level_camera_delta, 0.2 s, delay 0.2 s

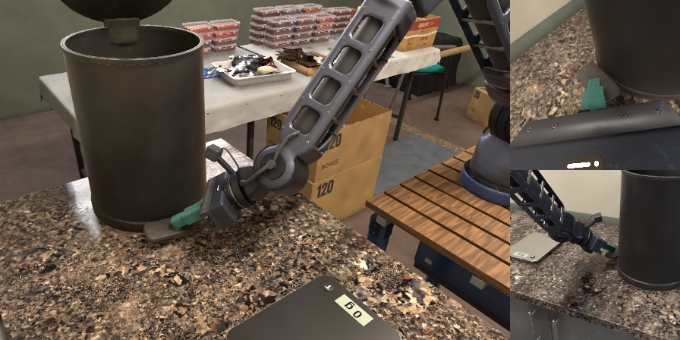R -124 491 614, -83 56 3, 4 0 100, 0. Camera 537, 2 52 85, 100 -4 0

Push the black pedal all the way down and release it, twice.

R500483500
